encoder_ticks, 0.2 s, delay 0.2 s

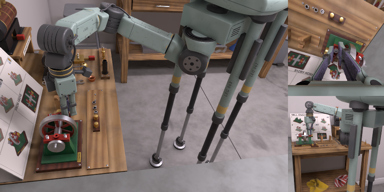R joints 61 104 -77 95 -75 101 -131, 725 -103 118, 0 0 -100, 21 98 0, 13. Torso joints 591. Base. Camera 955 425 666, -56 -51 -65, -73 68 9
2743,3232,1171,3128,1200,3200,561,13,591,0,0,2048

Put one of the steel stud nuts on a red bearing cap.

2743,3239,1165,3128,1206,3193,678,17,591,0,0,2048
